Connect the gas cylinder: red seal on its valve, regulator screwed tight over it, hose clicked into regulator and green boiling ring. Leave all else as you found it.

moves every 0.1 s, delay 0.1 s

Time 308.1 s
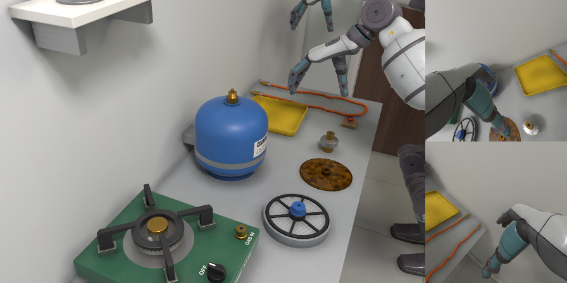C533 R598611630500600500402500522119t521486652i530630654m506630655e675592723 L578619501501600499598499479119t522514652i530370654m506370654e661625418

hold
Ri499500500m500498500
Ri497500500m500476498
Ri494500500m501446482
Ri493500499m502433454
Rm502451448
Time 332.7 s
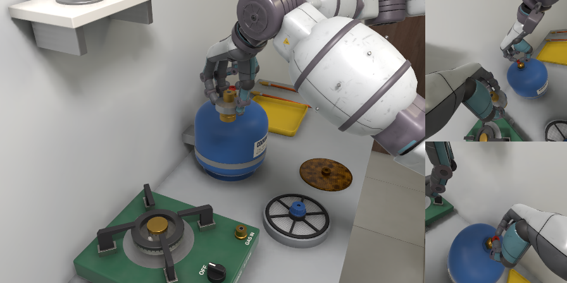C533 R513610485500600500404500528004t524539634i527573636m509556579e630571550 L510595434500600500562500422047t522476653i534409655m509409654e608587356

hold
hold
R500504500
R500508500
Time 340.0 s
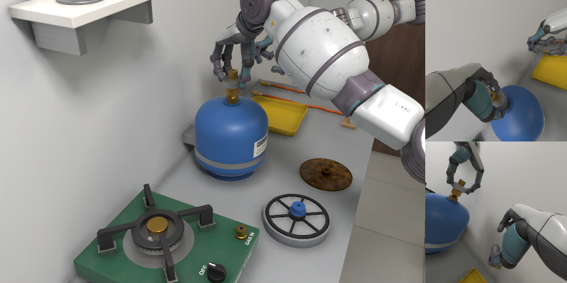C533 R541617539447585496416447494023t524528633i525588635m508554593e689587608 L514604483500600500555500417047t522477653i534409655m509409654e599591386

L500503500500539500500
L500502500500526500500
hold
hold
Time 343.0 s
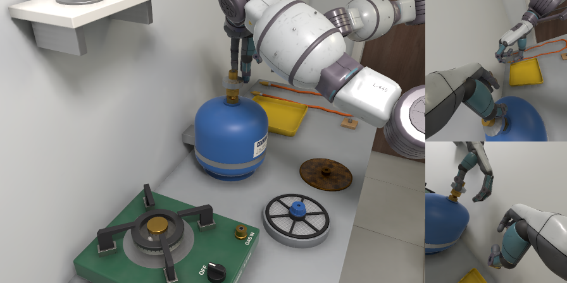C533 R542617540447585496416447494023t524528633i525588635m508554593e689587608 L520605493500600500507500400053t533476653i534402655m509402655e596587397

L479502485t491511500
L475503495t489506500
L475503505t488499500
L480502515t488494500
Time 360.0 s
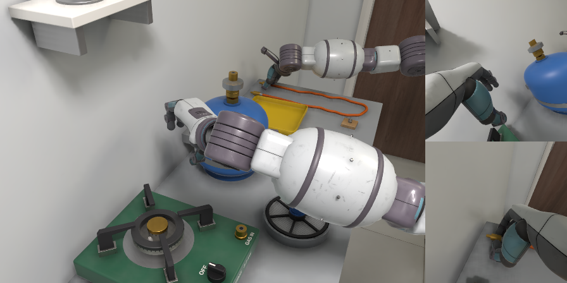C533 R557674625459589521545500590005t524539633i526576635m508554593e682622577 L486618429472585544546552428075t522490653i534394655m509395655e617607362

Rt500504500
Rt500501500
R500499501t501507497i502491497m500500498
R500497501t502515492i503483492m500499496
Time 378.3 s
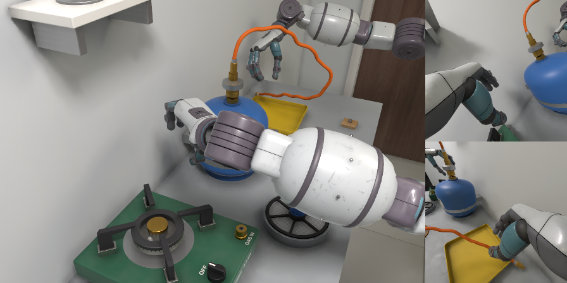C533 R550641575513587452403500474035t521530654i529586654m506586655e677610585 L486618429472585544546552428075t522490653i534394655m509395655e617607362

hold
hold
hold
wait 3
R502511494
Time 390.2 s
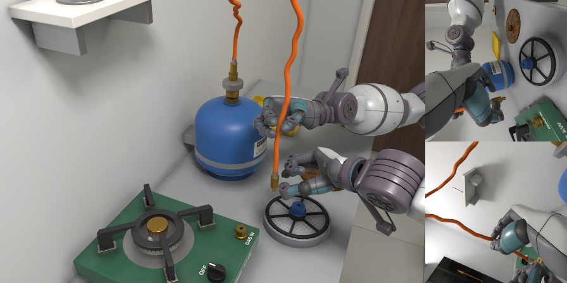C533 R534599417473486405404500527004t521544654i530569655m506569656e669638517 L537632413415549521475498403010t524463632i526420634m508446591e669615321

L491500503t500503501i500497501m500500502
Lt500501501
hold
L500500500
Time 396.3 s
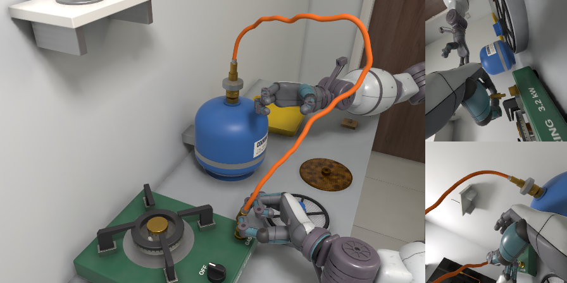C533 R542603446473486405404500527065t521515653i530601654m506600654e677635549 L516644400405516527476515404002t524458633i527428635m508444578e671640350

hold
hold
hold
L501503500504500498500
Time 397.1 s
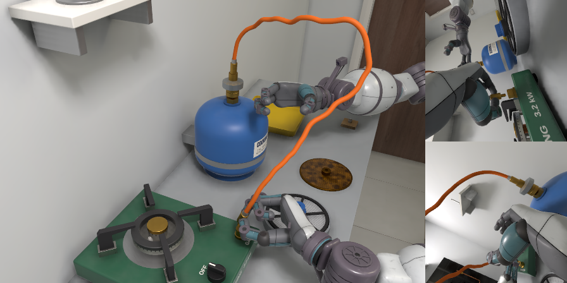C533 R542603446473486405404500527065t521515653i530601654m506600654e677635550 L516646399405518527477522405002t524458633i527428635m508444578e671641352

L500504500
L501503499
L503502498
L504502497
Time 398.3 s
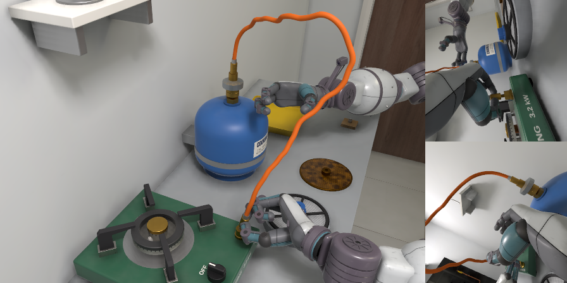C533 R542603446473486405404500527065t521515653i530601654m506600654e677635549 L517649399409534524481517403002t523458633i527428635m508444578e669633342

hold
hold
hold
hold
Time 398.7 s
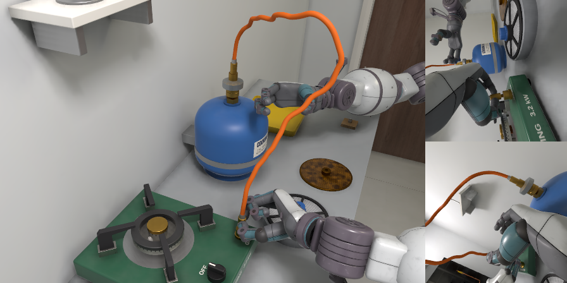C533 R542603446473486405404500527065t521515653i530601654m506600654e677635549 L516650400413544521482511402002t523458633i527428635m508444578e664626335

hold
L499504501499502499500
L500506500498503498500
L500508500500502497500
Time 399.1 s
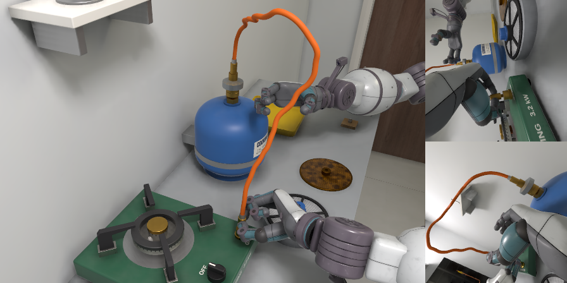C533 R542603446473486405404500527065t521515653i530601654m506600654e677635549 L516650400413545521482511402002t523458633i527428635m508444578e664626335

L500510500504501497500
L499512500506500498500
L499513500507500499500
L499514501506500499500t505478488i505521487
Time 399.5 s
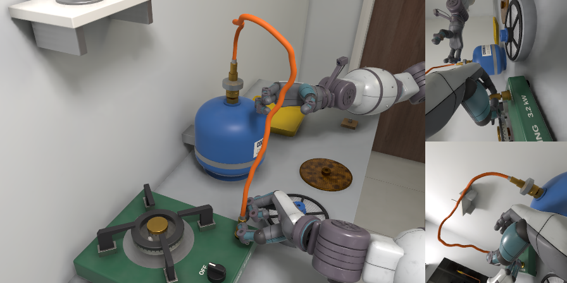C533 R543603446473486405404500527065t521515653i530601654m506600654e677635550 L516651400415547524480514403002t522458633i527428635m508444578e663626336

L498514501505500498500
L499514501504500499500
L498514501504500499500
hold
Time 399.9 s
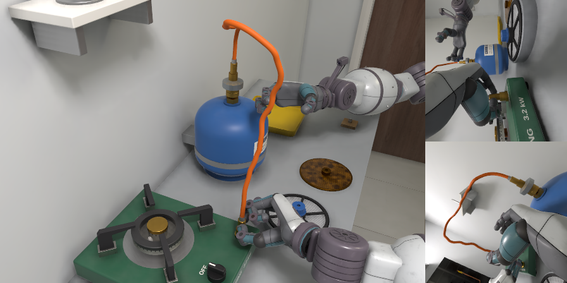C533 R543603446473486405404500527065t521515653i530601654m506600654e677635549 L516652400415546527481521404002t519458632i527427636m508444578e663629339

hold
hold
L499503501496500501500
L500497501492500502500
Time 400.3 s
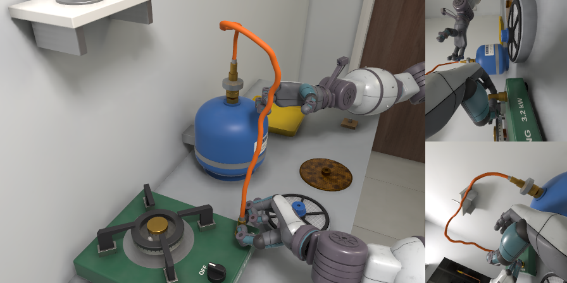C533 R543603446473486405404500527065t521515653i530601654m506600654e677635549 L516653400416546528481522404001t518457632i527427636m508444578e663629340

L500496500493500502500
hold
hold
hold
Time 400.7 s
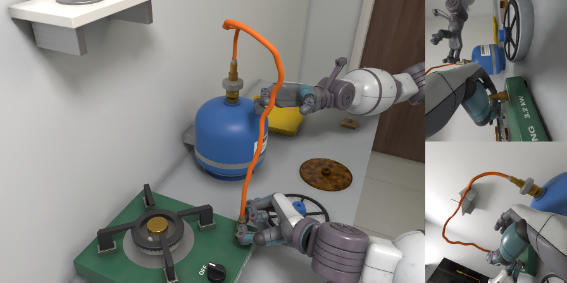C533 R542603446473486405404500527065t521515653i530601654m506600654e676635550 L516652400415547524481514403002t521458633i527428636m508444578e663627336

hold
L501498500500500500500
hold
hold
L501497500
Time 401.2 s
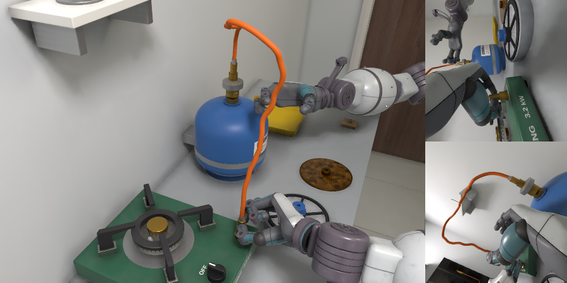C533 R542603446473486405404500527065t521515653i530601654m506600654e676635549 L516652400415546524480513403002t522458633i527428636m508444578e663627336

L501496499
hold
L501496500
Lt504478487
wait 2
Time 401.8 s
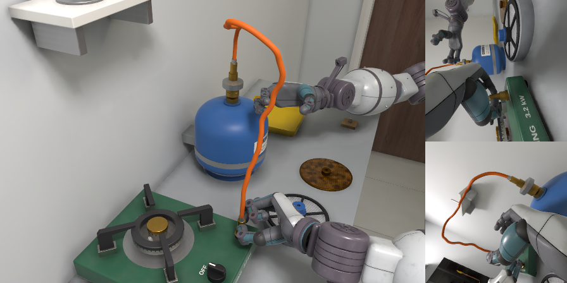C533 R542603446473486405404500527065t521515653i530601654m506600654e677635549 L516652400415546524480513403002t522458633i527428636m508444578e663627336

L501499500500500500500
hold
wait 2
L501499500500500500500
Lt503478487
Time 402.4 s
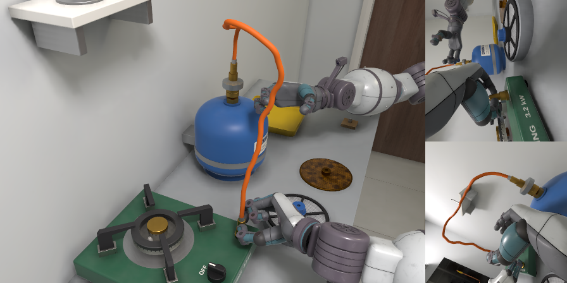C533 R542603446473486405404500527065t521515653i530601654m506600654e677635549 L516652400414546524480513403002t522458633i527428636m508444578e664627337

R501500500
hold
Lt501484492i503516491
L500498500t500495498i501505498
L500497500500500499500t500501500i500499500
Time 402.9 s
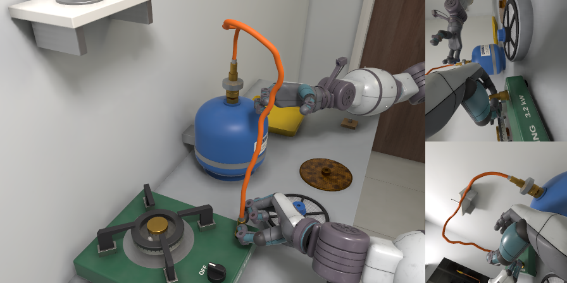C533 R542603446473486405404500527065t521515653i530601654m506600654e677635549 L516652400414546524480513403002t522458633i527428636m508444578e664627337

hold
L500498499t500501500i500499500
Lt500501500
Lt500503499i500497499
Lt501507500i499492499m500501505
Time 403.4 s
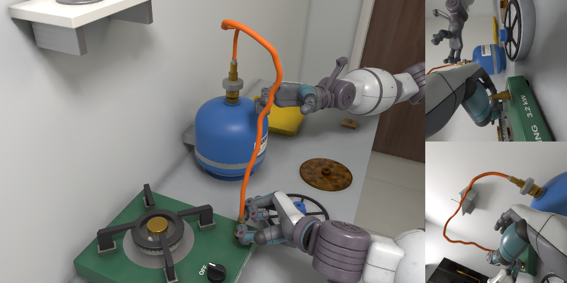C533 R542603446473486405404500527065t521515653i530601654m506600654e677635549 L516651400414546524480513403005t522460633i527425636m508444578e663627336

Lt501510502i498488499m500500507
Lt501509501i498489500m500500507
Lt501504500i499495500m500500507
Lt501501499i500499500m500501506
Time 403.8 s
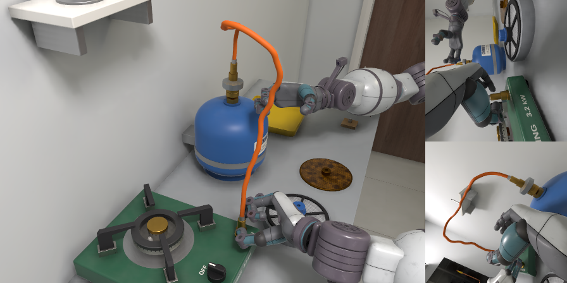C533 R542603446473486405404500527065t521515653i530601654m506600654e677635549 L516651399415546524480513403020t523469634i525414635m508444585e663627336

Lm500501506
hold
L502500500
L508500498m500500501
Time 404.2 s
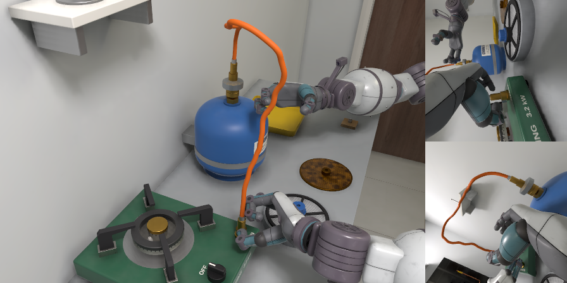C533 R542603446473486405404500527065t521515653i530601654m506600654e677635549 L516651400415546524480513403020t524470633i525413635m508446592e663627336

L515500495
L526499492
L534496490
L541492488e537493477
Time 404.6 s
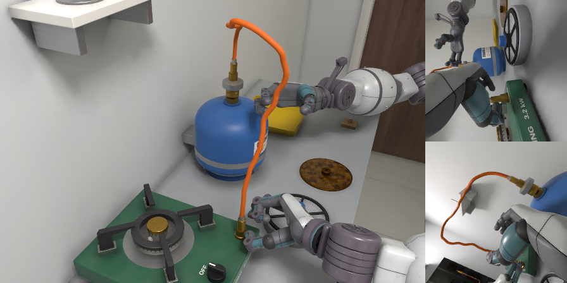C533 R542603446473486405404500527065t521515653i530601654m506600654e677635550 L524651397415546523481513403020t524470633i525413635m508446593e672626331

L543488487e540490475
L543486487e539489477
L538487489e536491482
L528490491e527493488
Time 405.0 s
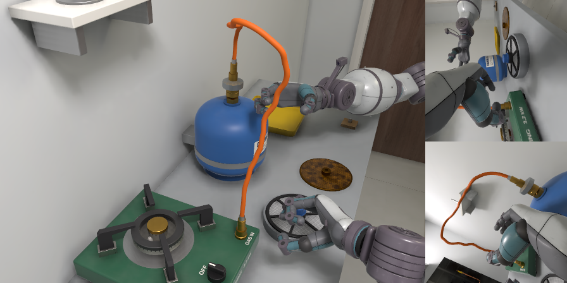C533 R542603446473486405404500527065t521515653i530601654m506600654e677635550 L539647393415546523481513403020t524470633i525413635m508446593e685623324

L518494494
L508498497
hold
hold
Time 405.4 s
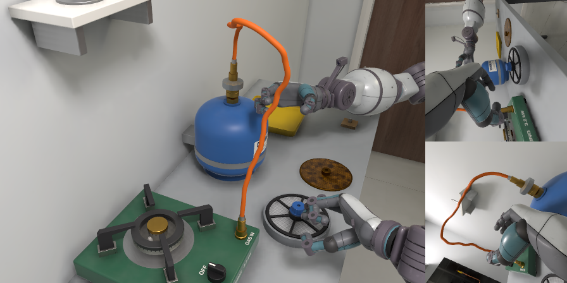C533 R542603446473486405404500527065t521515653i530601654m506600654e677635549 L548644391415546524480513403020t524470633i525413635m508446593e693621320

hold
hold
hold
hold
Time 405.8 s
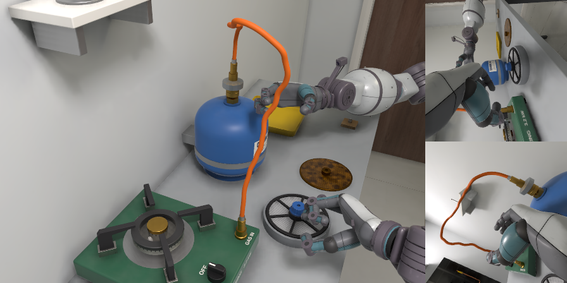C533 R542603446473486405404500527065t521515653i530601654m506600654e677635549 L547644391415546524480513403020t524470633i525413635m508446593e693621320

hold
hold
hold
hold
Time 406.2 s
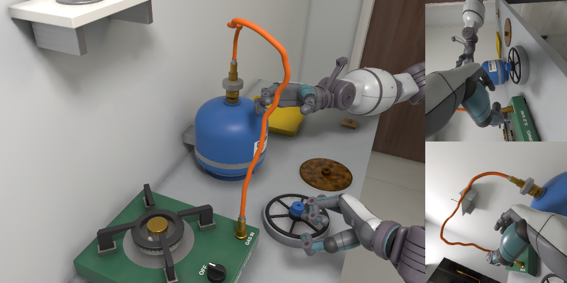C533 R542603446473486405404500527065t521515653i530601654m506600654e677635549 L547644391415546524480513403020t524470633i525413635m508446593e693621320

done
